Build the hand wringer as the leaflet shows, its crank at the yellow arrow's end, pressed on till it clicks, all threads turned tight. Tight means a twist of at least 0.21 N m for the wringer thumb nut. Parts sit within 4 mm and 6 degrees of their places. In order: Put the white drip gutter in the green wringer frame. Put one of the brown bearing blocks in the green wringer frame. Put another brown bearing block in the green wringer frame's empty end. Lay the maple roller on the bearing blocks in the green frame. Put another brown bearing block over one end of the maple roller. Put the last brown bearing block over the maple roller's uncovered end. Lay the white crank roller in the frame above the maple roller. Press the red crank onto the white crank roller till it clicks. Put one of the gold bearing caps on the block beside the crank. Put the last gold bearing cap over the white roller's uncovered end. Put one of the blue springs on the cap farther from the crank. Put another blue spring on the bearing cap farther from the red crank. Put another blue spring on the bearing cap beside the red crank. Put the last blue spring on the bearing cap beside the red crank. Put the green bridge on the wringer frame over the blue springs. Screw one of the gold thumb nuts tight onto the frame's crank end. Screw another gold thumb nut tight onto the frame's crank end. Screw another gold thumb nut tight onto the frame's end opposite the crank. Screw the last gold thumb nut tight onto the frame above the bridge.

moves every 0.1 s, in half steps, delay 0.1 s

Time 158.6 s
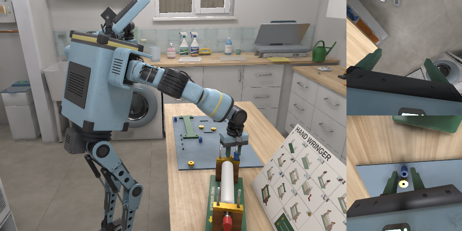C522 R566667516500600499402499478033e502572499 L427592731500600500432500573110e354563743

hold
hold
R500500500500500500467
hold
hold
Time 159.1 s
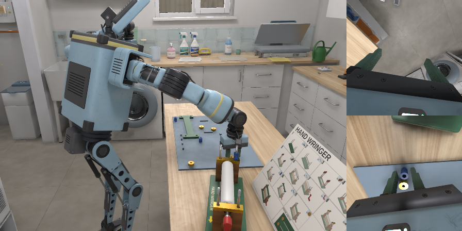C522 R566669516500600499402500478032e503572500 L426592731500600500432500573110e354563743

hold
hold
hold
R500480500e489502493
R499458498e479500486
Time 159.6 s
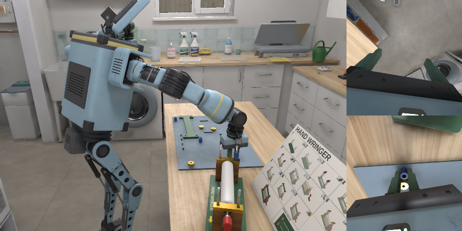C522 R566669516500600499402500478018e503572500 L427592731500600500432500573110e354563743

R492436490500502500500
R487420480
R475408462499504502500
R467404447499506502500
